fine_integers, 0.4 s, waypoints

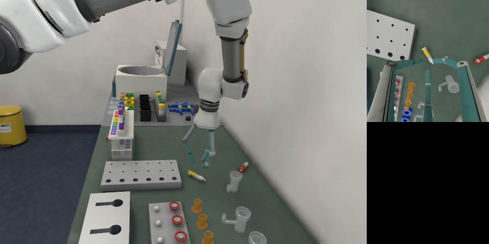R 224 -663 78, 3 3 -100, -26 -97 -3, 32, tips 0 -22 200, 19 11 199, -19 11 199. Base. Camera -460 -444 541, 89 -19 -40, -18 -98 8
22360,-66288,7813,-30842,4041,-350,3170,0,-2222,19975,1918,1140,19927,-1905,1142,19938,0,0,0

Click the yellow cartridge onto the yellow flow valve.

23536,-63461,7770,-30099,8570,717,3164,0,-2198,19940,1918,1152,19931,-1981,1188,19907,-8,-16,-1
